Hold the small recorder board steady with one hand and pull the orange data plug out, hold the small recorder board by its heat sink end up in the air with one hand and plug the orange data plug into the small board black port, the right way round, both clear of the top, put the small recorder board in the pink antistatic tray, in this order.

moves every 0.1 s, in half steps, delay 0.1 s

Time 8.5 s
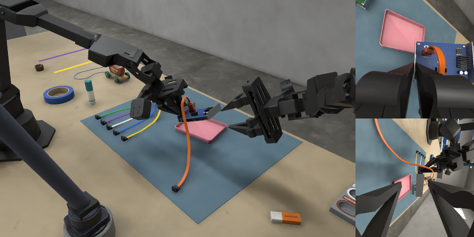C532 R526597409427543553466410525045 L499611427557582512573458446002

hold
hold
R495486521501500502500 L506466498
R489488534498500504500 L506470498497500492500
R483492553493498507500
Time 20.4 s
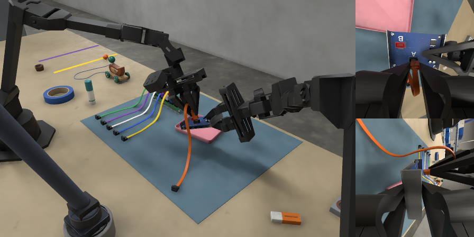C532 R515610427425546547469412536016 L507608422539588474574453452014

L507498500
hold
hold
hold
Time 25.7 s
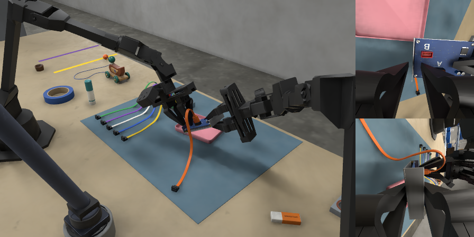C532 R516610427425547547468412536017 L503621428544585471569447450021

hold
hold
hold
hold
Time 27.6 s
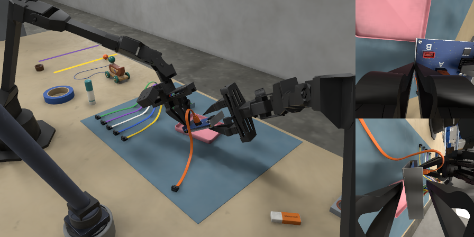C532 R516610427425546548469412536040 L502621429543585471569448450002

R562432463 L495474521502500496500
R588408452 L500480536508500504500
R598394445 L508480550513502515500
R594388443 L518478563520502525500
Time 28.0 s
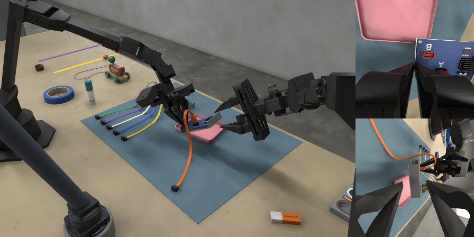C532 R525604421425547547468413537040 L501622432540587473571452449002

R578396447 L521486573525502534500
R555412456 L521484580529502536500
R532436469 L520480583529502536500
R514454481 L520480583529504536500
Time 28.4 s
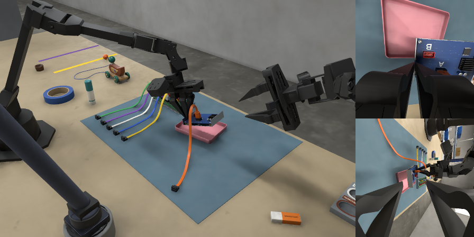C532 R538593414426546548469412537040 L503622443521597484578474443002

L516480574526502531500
L513480559521502524500
L511480538515500514500
R499470496506500498500
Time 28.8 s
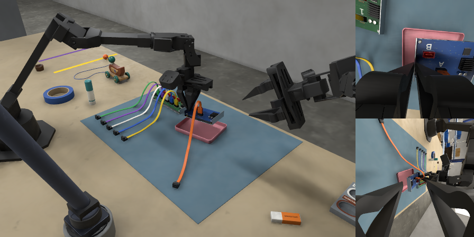C532 R539592413425547548469412537040 L504622454502600497580497440002

L508480509
hold
hold
hold
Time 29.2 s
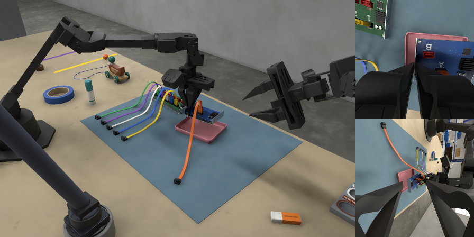C532 R539592413425547547468413537040 L504622455499600500580501440002

hold
hold
L503482498502502492500
L498486494502504492500
L493500490
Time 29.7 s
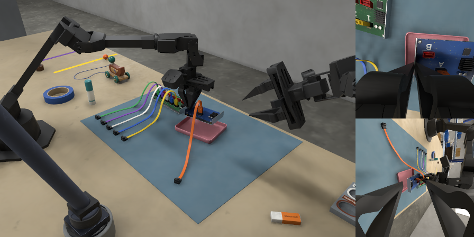C532 R539592412425547547468413537040 L504623455499600500580501440002

L493502490502504489500
L497514492503504491500
L499524496503504493500
L503514498501502494500
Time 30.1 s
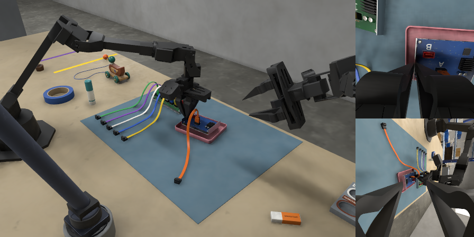C532 R539592412425547547468413537040 L502631454498600501579502438002

L505506497
hold
hold
hold
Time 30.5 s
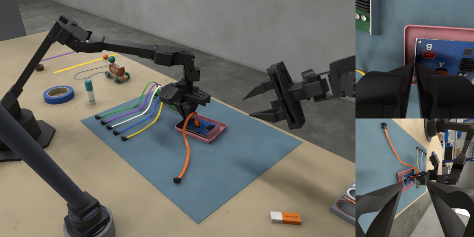C532 R539592412425547547468413537040 L502633454499600501578501438002

hold
hold
L503496498
L503500498
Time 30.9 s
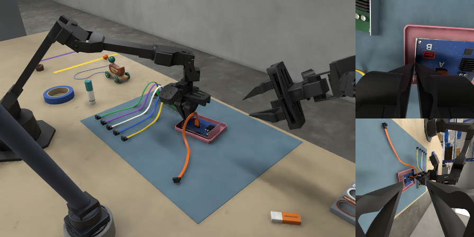C532 R539592412425547547468413537040 L502633454500600501578501438002

L503502498
L503504498
hold
L501504497
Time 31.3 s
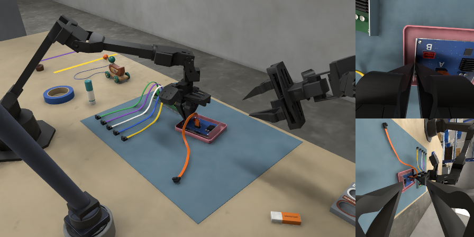C532 R539592412425547547468413537040 L502634454500600501578500438002

hold
hold
hold
hold
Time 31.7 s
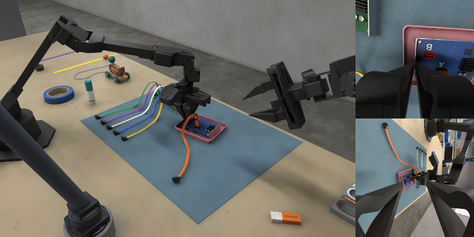C532 R539592412425547547468413537040 L502634454500600501578500438002

hold
hold
hold
L501502497500500500511
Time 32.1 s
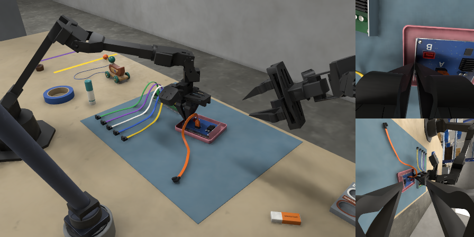C532 R539592412425547547468413537040 L502634454501600501578500438002

hold
hold
hold
hold
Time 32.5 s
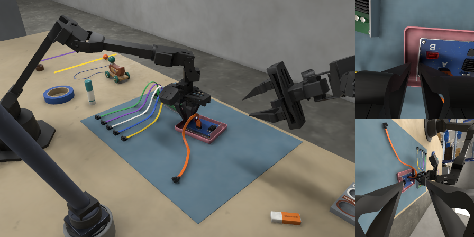C532 R539592412425547547468413537040 L502634455501600501579500438013

L504476492501502497500
L510434490500502493500
L506392498500502490500
L500356510501502487517
L491334523
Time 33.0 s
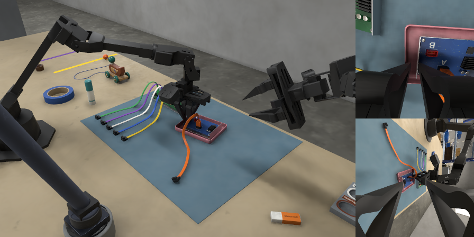C532 R539592412425547547468413537040 L502632454499600501578502438013

L480332531
L477354530
L481378522
L489408512
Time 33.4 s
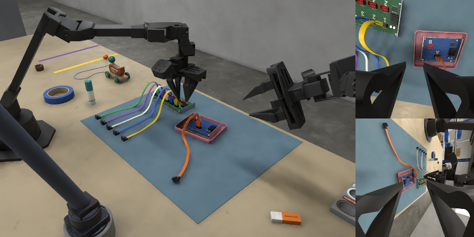C532 R539592412425547547468413537040 L499613457501600501578500437030

L498432504
hold
hold
hold
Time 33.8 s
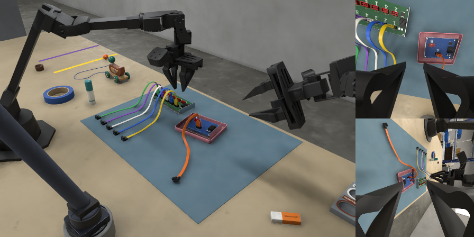C532 R539592412425547547468413537040 L497607459501600501578500438030

hold
hold
hold
hold
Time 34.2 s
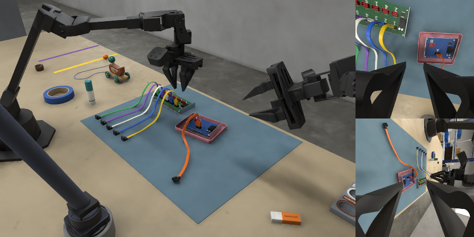C532 R539592412425547547468413537040 L497607459501600501578500438030

hold
hold
hold
hold
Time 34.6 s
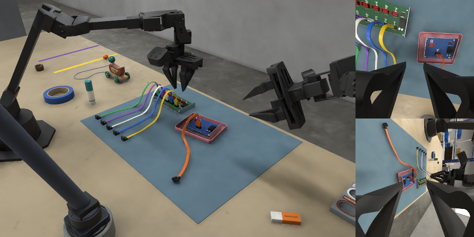C532 R539592412425547547468413537040 L497607459501600501578500438030

done
